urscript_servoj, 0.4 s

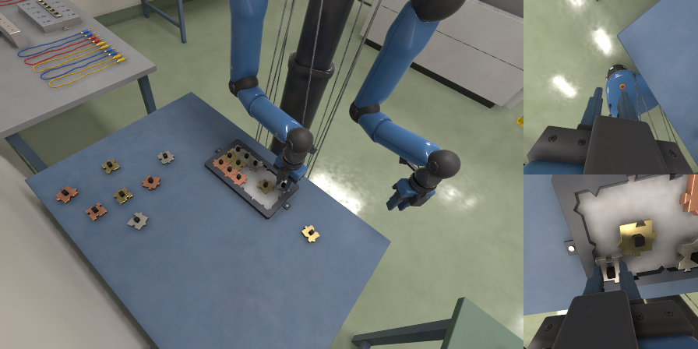R joints -43 -6 109 0 -104 72, 312 -1 35, 0 0 -100, -49 -87 0, 28. L joints 31 -9 122 0 -113 -17, 327 364 88, 0 0 -100, 24 -97 0, 28. Torso joints 762. Base. Camera 834 -70 791, -58 -2 -81, -20 97 12
servoj([-0.7451, -0.1043, 1.9089, 0.0008, -1.8068, 1.2581]) # right
rq_move(180) # right
servoj([0.5395, -0.1532, 2.1245, -0.0010, -1.9709, -0.2998]) # left
rq_move(180) # left
set_torso([0.762])
set_base([0.000, 0.000, 0.0000])

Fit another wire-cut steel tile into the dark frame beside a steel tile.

servoj([-0.6133, -0.1862, 2.0856, 0.0015, -1.9001, 1.1429]) # right
servoj([0.5379, -0.1546, 2.1272, -0.0015, -1.9714, -0.2984]) # left
set_base([0.000, 0.000, 0.0001])
